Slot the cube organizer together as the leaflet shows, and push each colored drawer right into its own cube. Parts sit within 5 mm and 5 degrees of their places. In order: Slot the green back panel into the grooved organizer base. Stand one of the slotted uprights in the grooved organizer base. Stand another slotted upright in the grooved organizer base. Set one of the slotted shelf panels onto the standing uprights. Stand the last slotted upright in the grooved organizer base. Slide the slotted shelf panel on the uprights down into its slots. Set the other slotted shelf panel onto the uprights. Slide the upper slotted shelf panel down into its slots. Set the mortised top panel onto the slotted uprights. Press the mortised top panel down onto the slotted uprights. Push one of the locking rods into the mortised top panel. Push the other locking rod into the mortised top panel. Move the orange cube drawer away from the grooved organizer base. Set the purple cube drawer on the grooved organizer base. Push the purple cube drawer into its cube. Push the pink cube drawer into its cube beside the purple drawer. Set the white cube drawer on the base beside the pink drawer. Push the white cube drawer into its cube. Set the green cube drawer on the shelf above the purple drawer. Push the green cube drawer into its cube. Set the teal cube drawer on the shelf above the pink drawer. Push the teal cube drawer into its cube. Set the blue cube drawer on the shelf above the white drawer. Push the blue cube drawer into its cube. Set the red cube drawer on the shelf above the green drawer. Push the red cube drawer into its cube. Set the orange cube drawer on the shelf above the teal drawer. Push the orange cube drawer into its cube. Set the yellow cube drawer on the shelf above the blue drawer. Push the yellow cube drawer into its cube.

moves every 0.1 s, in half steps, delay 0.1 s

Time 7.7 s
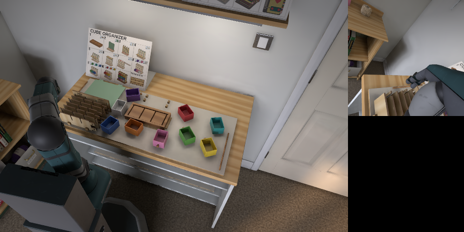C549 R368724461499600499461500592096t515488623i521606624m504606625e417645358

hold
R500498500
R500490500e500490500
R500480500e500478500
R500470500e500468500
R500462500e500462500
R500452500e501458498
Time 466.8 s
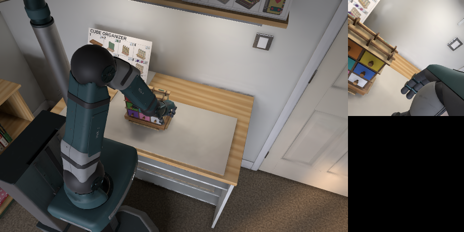C549 R501717433503600505557494582040t515519624i521574626m504574626e460591366

done
